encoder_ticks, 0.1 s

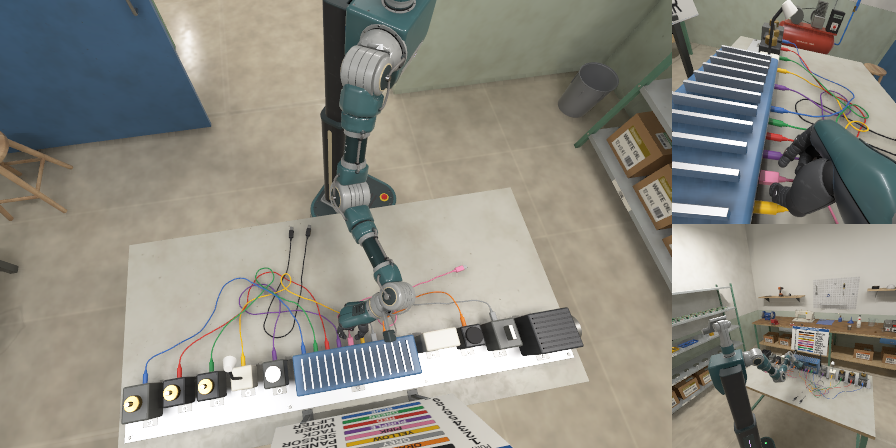R joints 10 28 33 74 -26 -95 121, 326 -666 70, 18 -37 -91, -90 -43 0, 10, tips 13 29 124, 15 65 125, 7 43 70, -10 41 63, -22 40 57. Torso joints 806. Base. Camera 330 -775 1142, -19 34 -92, 86 51 1
2160,2369,2428,2887,1752,967,3421,10,13,29,124,15,65,125,7,43,70,-10,41,63,-22,40,57,806,0,0,2048

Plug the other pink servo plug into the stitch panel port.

2107,2339,2452,3027,1791,918,3345,13,15,27,124,15,67,125,7,44,74,-10,41,65,-22,40,59,806,0,0,2048
